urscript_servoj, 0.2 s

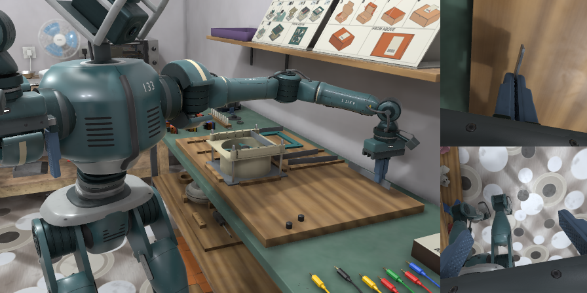R joints 113 68 -75 126 -60 113 -114, 299 -268 1099, 0 0 -100, 0 -100 0, 110. L joints 85 83 -94 59 -87 82 -44, 373 674 870, 0 1 -100, -34 -94 -1, 2. Torso joints 350. Base. Camera 899 -363 1333, -73 60 -33, 63 78 1
servoj([1.9748, 1.1877, -1.3130, 2.2026, -1.0412, 1.9680, -1.9971]) # right
rq_move(0) # right
servoj([1.4763, 1.4442, -1.6320, 1.0362, -1.5132, 1.4256, -0.7621]) # left
rq_move(251) # left
set_torso([0.350])
set_base([0.000, 0.000, 0.0000])

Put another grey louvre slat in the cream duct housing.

servoj([1.4889, 1.5015, -1.6050, 1.2706, -1.5444, 1.4567, -0.6300]) # left
rq_move(255) # left
